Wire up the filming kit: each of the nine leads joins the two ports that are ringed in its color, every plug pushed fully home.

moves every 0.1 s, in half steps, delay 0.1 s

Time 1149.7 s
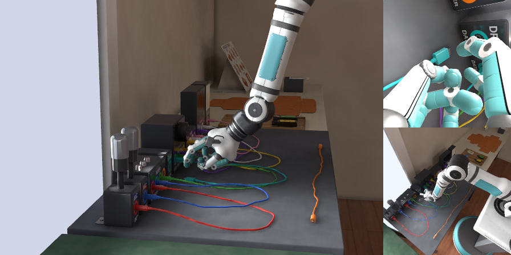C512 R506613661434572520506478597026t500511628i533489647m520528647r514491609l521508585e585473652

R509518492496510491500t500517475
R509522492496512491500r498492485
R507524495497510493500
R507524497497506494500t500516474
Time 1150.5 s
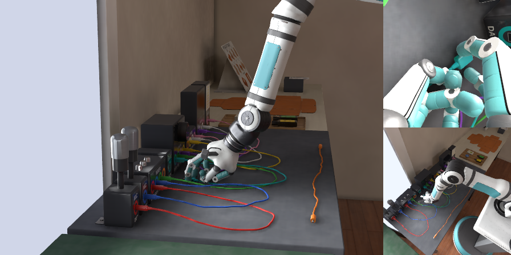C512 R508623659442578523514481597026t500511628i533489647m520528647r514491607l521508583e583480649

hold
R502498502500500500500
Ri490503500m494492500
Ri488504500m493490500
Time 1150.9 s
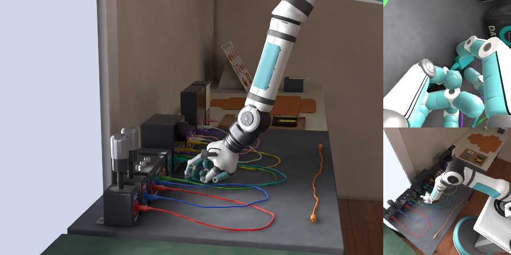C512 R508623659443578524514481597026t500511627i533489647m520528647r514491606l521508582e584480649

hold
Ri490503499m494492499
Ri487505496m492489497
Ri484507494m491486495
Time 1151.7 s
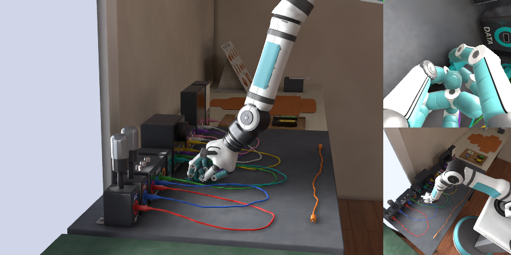C512 R507622659442577524515481597018t500512627i518491646m510519647r514490606l522508582e584479649

Rt500516474i493514493m502483492
Ri495515493m504482492
Ri497517494m505481492
Rt500515476i496518495m505481493
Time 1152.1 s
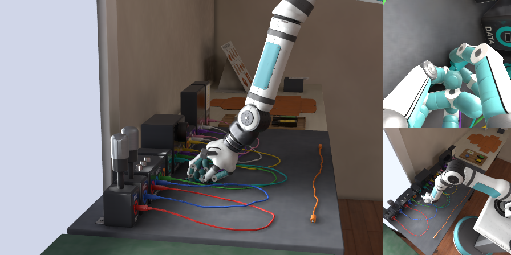C512 R508622659442578524515481597020t500513626i522491646m513519646r514490605l522508582e584480649

R504500499
R502496500
R500492502
R502486502
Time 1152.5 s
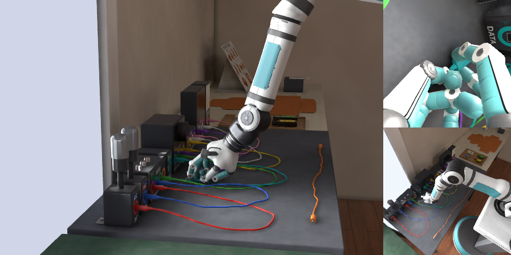C512 R508622659443578524514481597020t500513627i524492647m514520646r514490606l522508582e584479649

R502482502
R502482502
R502488502
hold
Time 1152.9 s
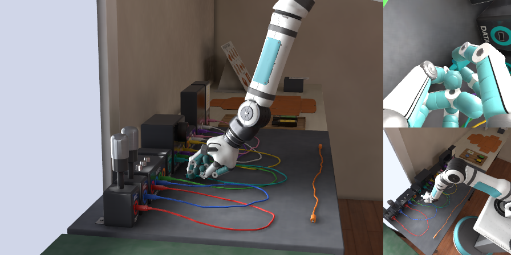C512 R508619659443578524514481597020t500512626i524492647m514520646r514490605l522508582e584477649

hold
R496478503500496502500
R489458504501490504500
R485442505501488506500
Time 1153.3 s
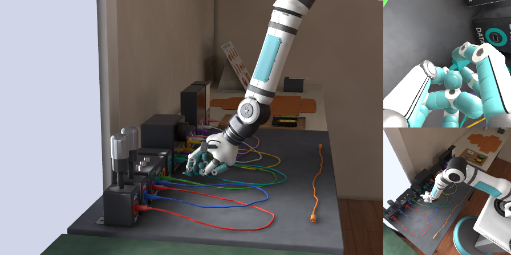C512 R506615659441577522511481597020t500513626i524492647m514520646r514490605l522508582e585473650

R481438506503488506500
R476436502503488506500
R473436499501488506500
R467440498501488508500
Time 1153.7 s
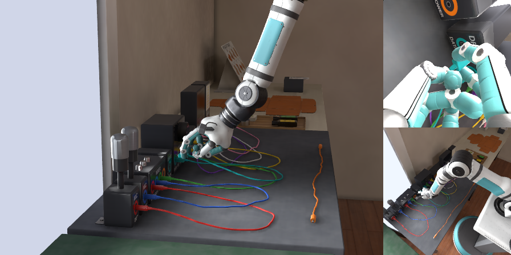C512 R502603659436575519504479598020t500513626i524492647m514520646r514490605l522508582e588466652

R461446497501490508500
R451456499501492506500
R445466502501494504500
R446474504500494502500
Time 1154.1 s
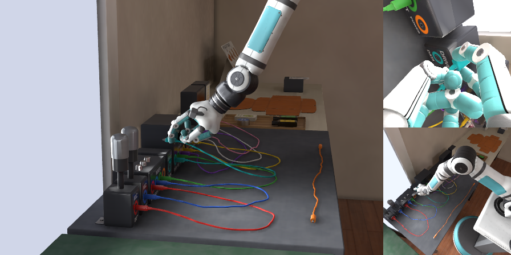C512 R492593659432572515498478598020t500513626i524492647m514520646r514490605l522508582e590462653

R460482503500496502500
R496492503
R533504504
R552512506498498498500
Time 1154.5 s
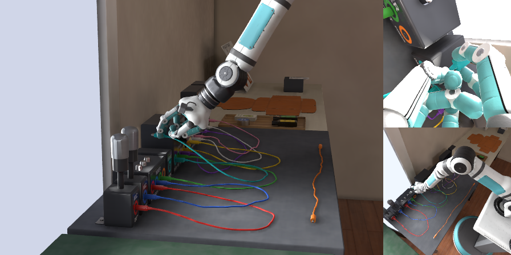C512 R487590659431571513496478597021t500513626i524492647m514520646r515490605l522508581e589463654

R557522510497498496500
R549532513499498494500
R539540515499498494500
R529546515497498494500
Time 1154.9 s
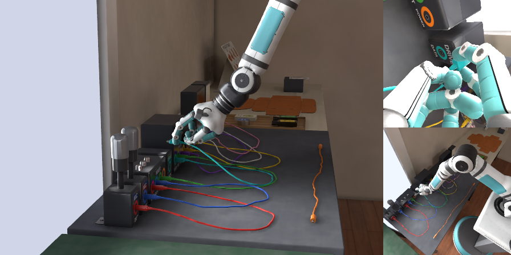C512 R497596661433573512494479598021t500513626i524492647m514520646r515490605l522508581e590461656

R521548512497498496500
R512548508499498496500
R505546505
R501544504
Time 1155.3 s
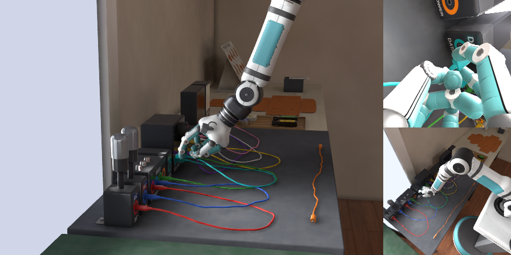C512 R501608663435576510492480598021t500513626i524492647m514520646r515490605l522508581e586469658

R501538504
R500522502
hold
hold
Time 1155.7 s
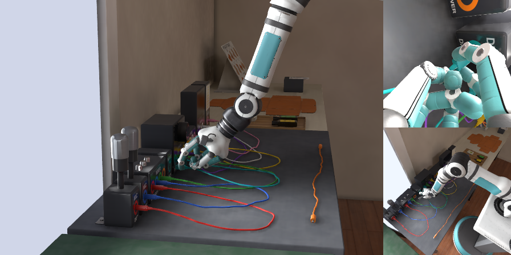C512 R500614663435576510492480598021t500513626i524492647m514520646r515490605l522508581e585474658

hold
R498498502
R494498503
R494498503500500498500
R494496503
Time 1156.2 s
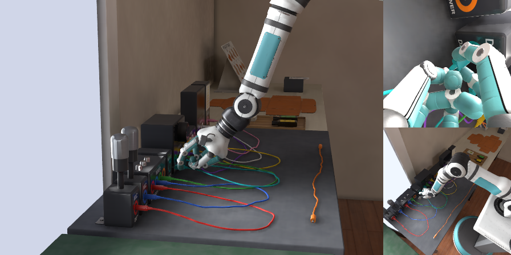C512 R500614663435576510492480598021t500513626i524492647m514520646r515490605l522508581e584475658

R494496503
R496498503
R497498505500500502500
R497498505
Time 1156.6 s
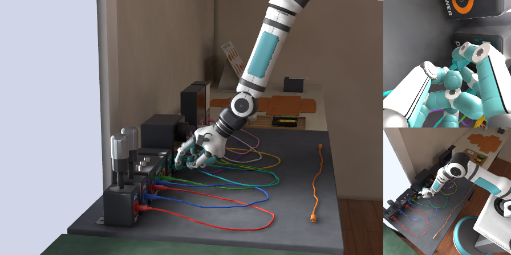C512 R498614663436576510492481598021t500513626i524492647m514520646r515490604l522508581e584475658

R494498503499500504500
R494496501
R492496501501500504500
R493496503501500504500
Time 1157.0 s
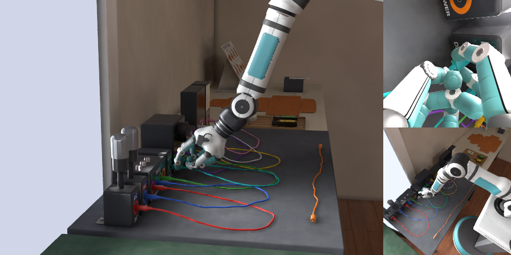C512 R497614664434575509492480598020t500513625i523492646m513519646r515489604l522508581e584476658

R491496504501500504500
R490496502501500504500
R490496502501500506500
R489496504
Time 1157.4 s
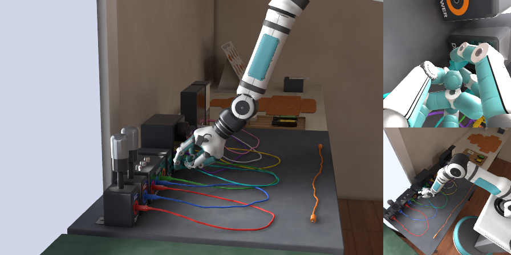C512 R497614664433573510492480598019t500513626i521491646m511518645r515489604l522508581e584476658

hold
hold
hold
R491496506500498502500
R491496508505496503500
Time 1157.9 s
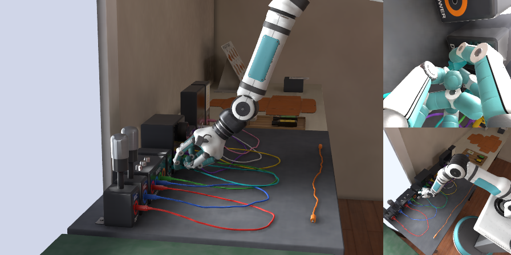C512 R496614664432572510492479597018t500513625i520490645m509517644r515489604l522508581e584477658

R491496508505496503500
R491496506504496501500
R489494506
R487494505500500502500
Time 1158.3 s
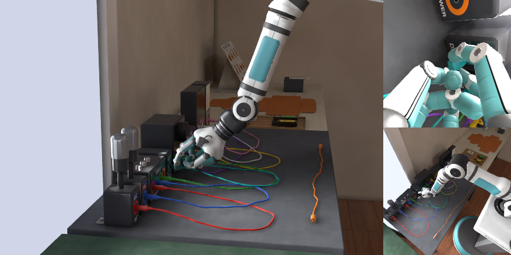C512 R496614664431571510489476596018t500513626i519490645m509517644r515489604l522508581e584477659

hold
hold
R491496504500500502500
hold
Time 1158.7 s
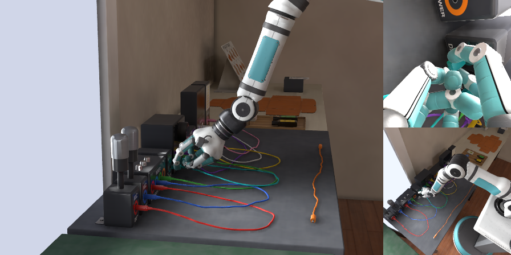C512 R495614665431571510489476596017t500513625i518489645m508516644r515489604l522508581e584477659

R493496503
R496496503499500504500
R500498500499500506500
R504500499501500506500
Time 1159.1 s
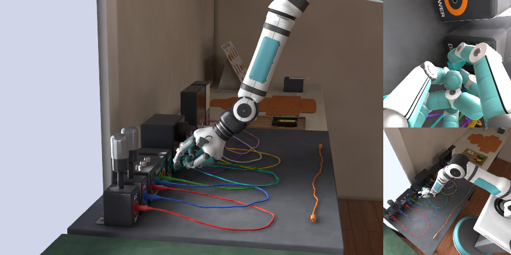C512 R496614665429570510489475596018t500514625i519490645m509517644r515489604l522508580e583478659

R506500499501500506500
R506500501
hold
hold
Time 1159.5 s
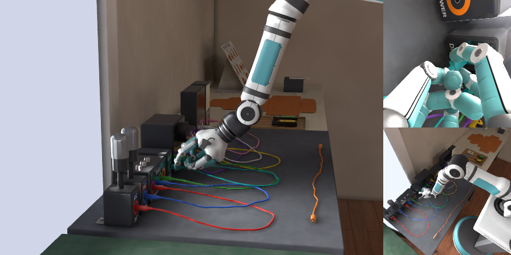C512 R496614664427568510490475596019t500514625i521491646m511518645r515489604l522508580e583478659

hold
hold
R502498502
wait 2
Rt500514476i509497500m506508499
Rt500514475i510497499
Ri510497499m506508499
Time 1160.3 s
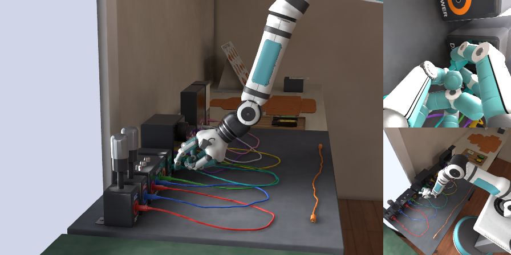C512 R496614664427568510490475596022t500514625i524490646m513521645r515489603l522508580e583478659

Rm506508500
Rt500514477i501501501m502502501
Ri498502501m500499502
Ri497502501m499497502
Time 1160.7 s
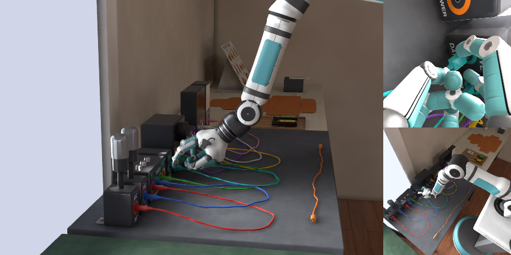C512 R496614664427568510490475596028t500514625i531489646m519528645r515489603l522508580e583478659

Rt500514476
Rt500514475
Rm500499500
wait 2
R508498499497502496500
